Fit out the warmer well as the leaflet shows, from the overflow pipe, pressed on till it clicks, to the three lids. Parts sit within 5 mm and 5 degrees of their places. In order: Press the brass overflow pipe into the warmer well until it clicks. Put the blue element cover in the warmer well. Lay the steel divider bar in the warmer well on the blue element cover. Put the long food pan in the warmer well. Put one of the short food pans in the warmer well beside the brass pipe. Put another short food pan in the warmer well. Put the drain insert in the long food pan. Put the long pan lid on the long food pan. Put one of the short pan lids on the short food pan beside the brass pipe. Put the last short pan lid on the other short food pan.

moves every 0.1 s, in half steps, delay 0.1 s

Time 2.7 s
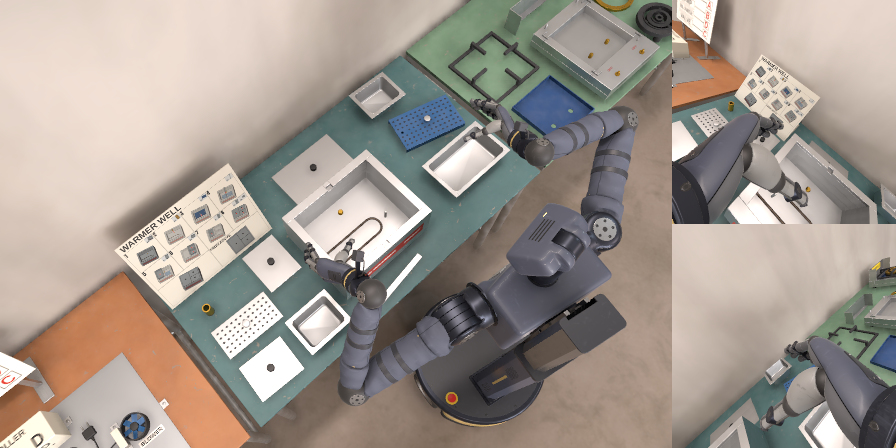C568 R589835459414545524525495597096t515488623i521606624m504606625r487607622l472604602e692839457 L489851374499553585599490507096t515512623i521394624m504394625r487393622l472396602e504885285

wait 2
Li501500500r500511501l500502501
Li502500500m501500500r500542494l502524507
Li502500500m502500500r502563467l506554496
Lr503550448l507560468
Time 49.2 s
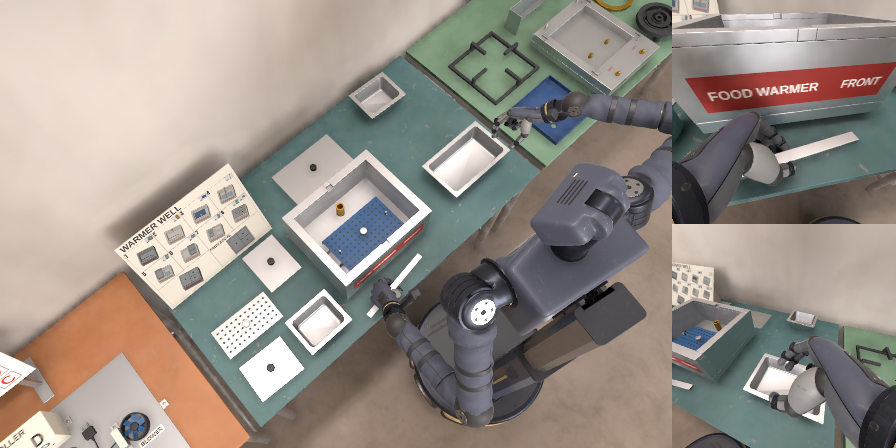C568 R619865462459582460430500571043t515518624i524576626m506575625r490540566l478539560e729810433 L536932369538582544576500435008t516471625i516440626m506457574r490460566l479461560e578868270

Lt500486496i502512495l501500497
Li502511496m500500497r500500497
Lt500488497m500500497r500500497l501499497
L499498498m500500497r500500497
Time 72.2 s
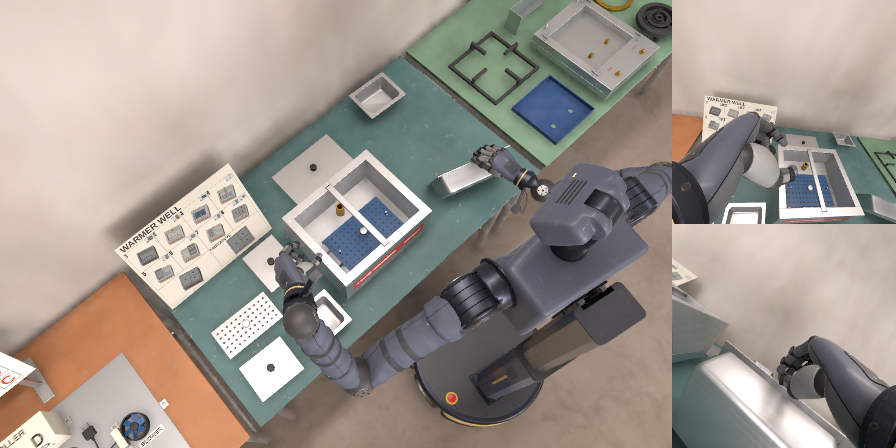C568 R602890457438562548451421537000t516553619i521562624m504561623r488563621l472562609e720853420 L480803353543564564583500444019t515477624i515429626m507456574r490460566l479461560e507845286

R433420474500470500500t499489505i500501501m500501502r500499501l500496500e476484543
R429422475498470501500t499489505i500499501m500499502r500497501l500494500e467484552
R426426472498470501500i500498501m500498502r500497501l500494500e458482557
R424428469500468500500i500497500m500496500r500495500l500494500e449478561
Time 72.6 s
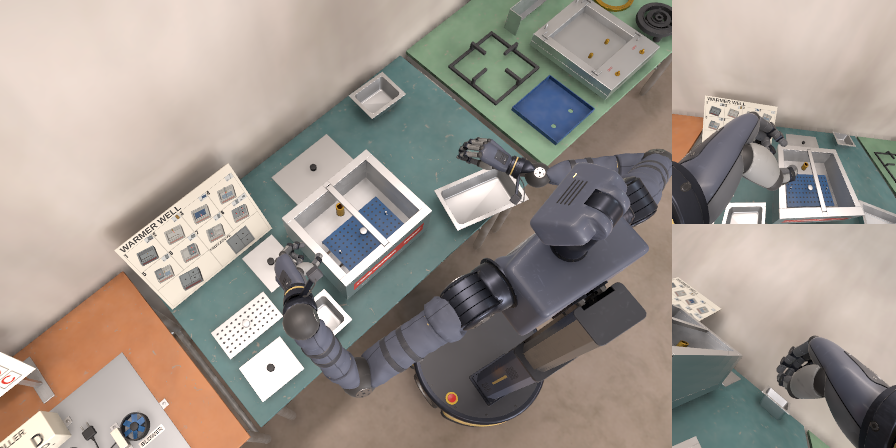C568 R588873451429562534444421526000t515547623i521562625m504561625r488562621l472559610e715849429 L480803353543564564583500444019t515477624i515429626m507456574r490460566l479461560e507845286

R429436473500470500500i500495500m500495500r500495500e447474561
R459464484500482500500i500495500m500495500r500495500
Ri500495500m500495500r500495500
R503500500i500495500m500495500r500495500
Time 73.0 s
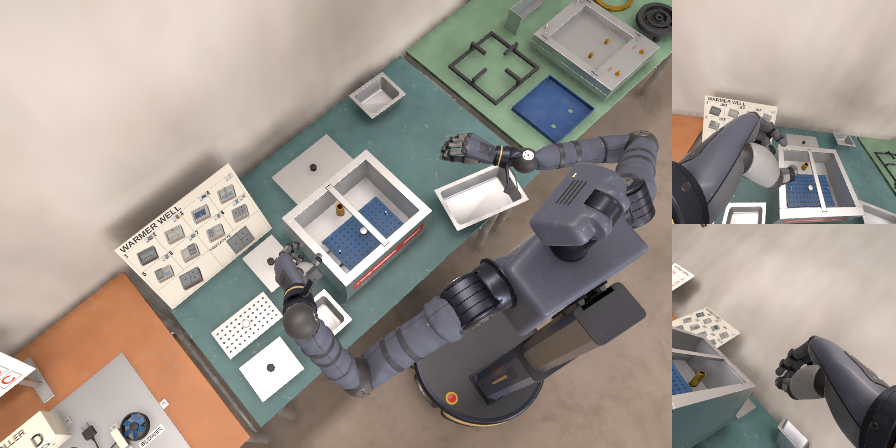C568 R574861445424562519440422514000t515543624i521556626m504555625r488555622l472553610e705845440 L479803353543564564583500444019t515477624i515429626m507456574r490460566l479461560e507845286

R503500500i500495500m500496500
Rt502513495i499493497m500497498
Rt504528487i499486493m501493496
Rt503524490i499489495m501495497 L498498501
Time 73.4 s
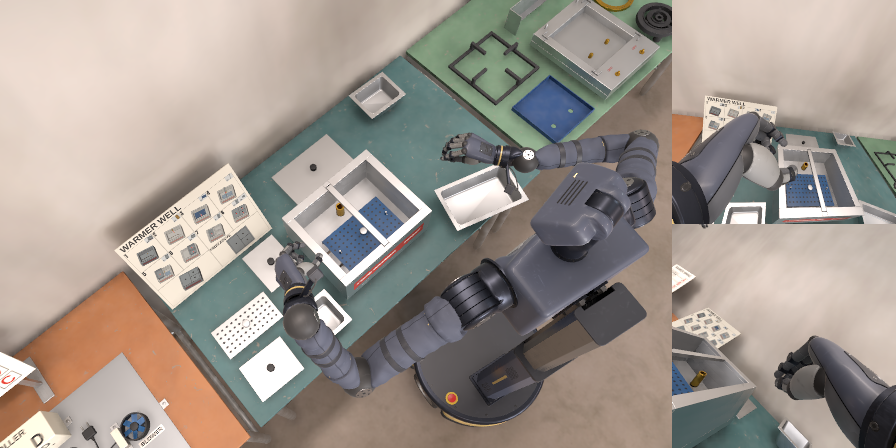C568 R574861445424562519440421514000t514544624i521553625m504551625r488551622l472553610e705845440 L480803353543564564583500444019t515477624i515429626m507456574r490460566l479461560e507845286

Rt502512495i499493497m500497499 L507484512
Rt501501499i499498499m500499500 L516464526
Rt500499499i499498499m499500500 L525440541
L531422555
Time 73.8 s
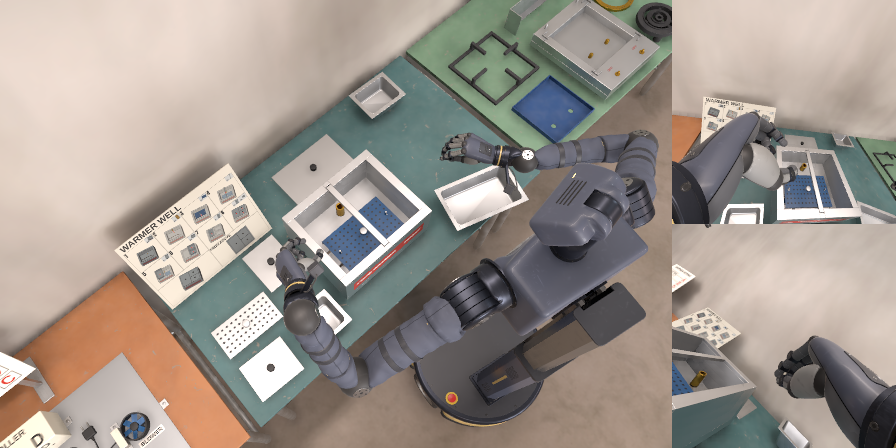C568 R574861445424562519440421514000t514546623i522554625m504551625r488551622l472553610e705845440 L481799355543564564583500444019t515477624i515429626m507456574r490460566l479461560e505841286

Ri500498500 L535414562
Rm501499500 L535416562
L529430549
L519450533
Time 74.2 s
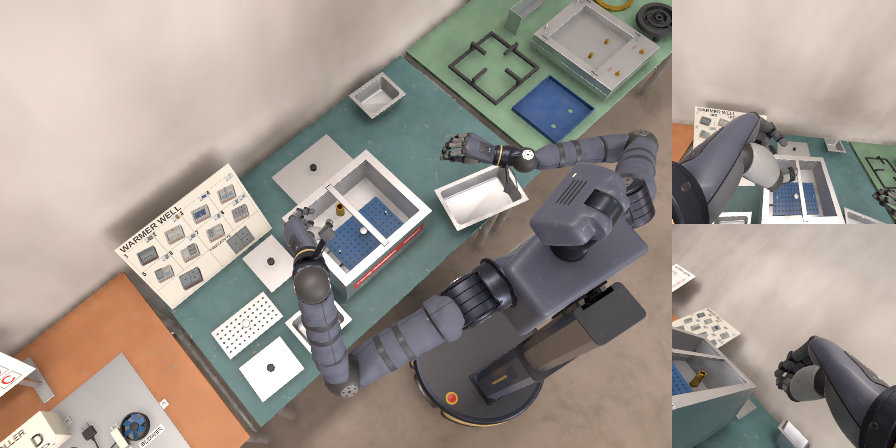C568 R574861445424562519440421515000t514544623i522554626m504551625r488551622l472553610e705845440 L489780369543565563583500444019t515477624i515429626m507456574r490460566l479461560e497817284

L509472518
Rt500503500
hold
hold
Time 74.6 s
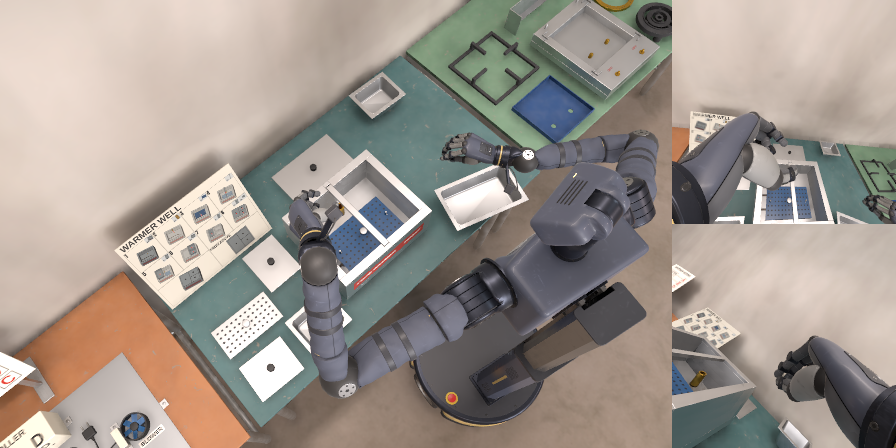C568 R574861445424562519440421515000t514544623i522554626m504551625r488551622l472553610e705845440 L490775372543564563583500444019t515477624i515429626m507456574r490460566l479461560e497812283

Ri499498499
B498500506
B493500519
B487500534
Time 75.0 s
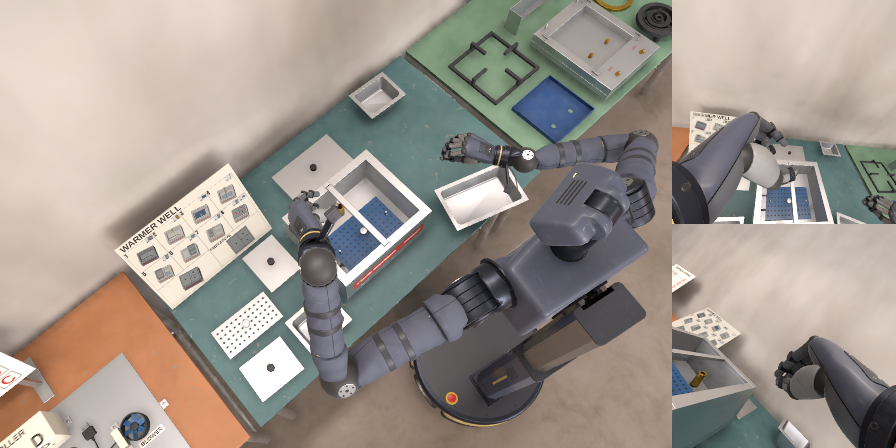C568 R573861445424562518440421514000t514544624i521554626m504551625r488551622l472553610e704845441 L490775371542564564583500445019t515477624i515429626m507456574r490460566l479461560e499812279

R499496493 B482499548
R500496490 L501498489 B478499559
L502498490 B475498567
B473498572
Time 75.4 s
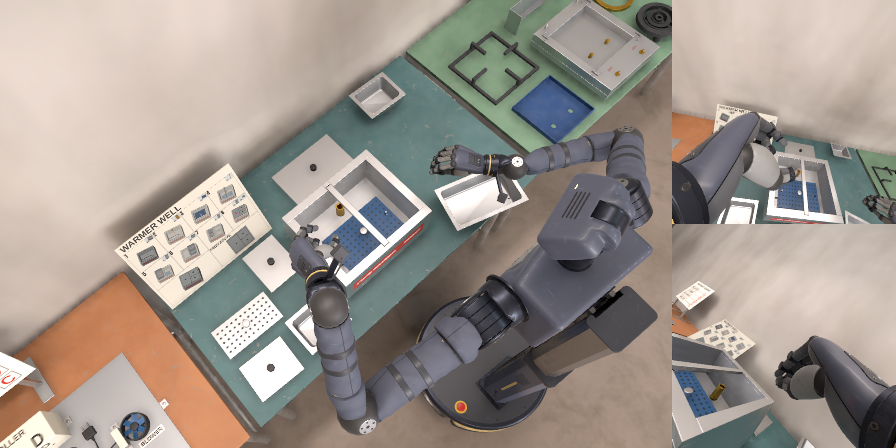C568 R564861431422562509438421506000t514544624i521554626m504551625r488551622l472553610e694845444 L490775348534564569590500455019t515477624i515429626m507456574r490460566l479461560e509812260

R500500500 B472498575
L503500500 B472498574
B473498571
B475498565
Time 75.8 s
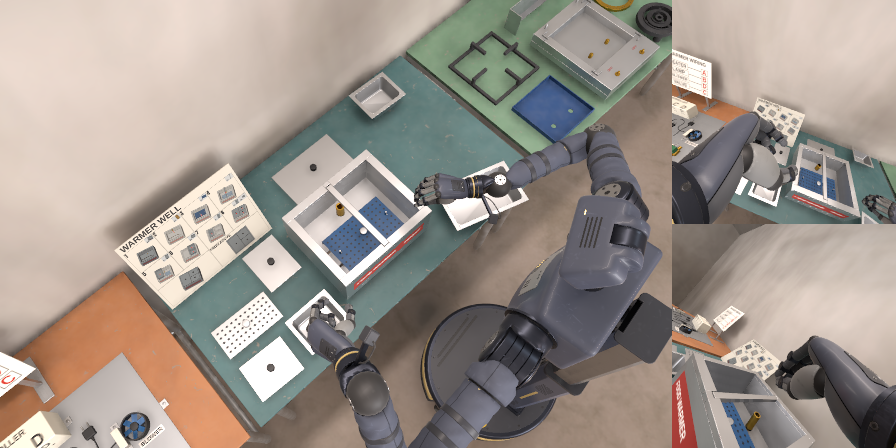C568 R550861402422562490439421491000t514544624i521554626m504551625r488551622l472553610e671845446 L500775303516564575598500479019t515477624i515429626m507456574r490460566l479461560e543813220

B478499555
R501500504 B483499544
L498500507 B488499531
R498502507 L496500508 B494500517
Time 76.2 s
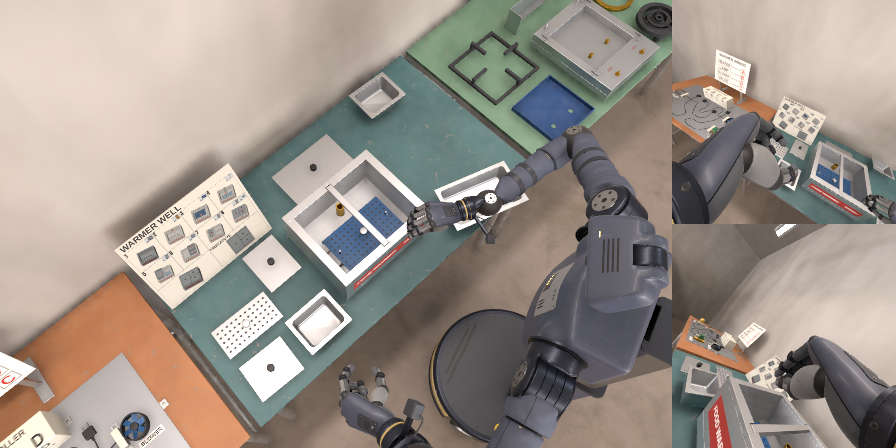C568 R546860382425562478441421482000t514544624i521554626m504551625r488551622l472553610e660845445 L512775276504564577600500494019t515477624i515429626m507456574r490460566l479461560e564813203

R499502506 L493500508
hold
hold
R500500500
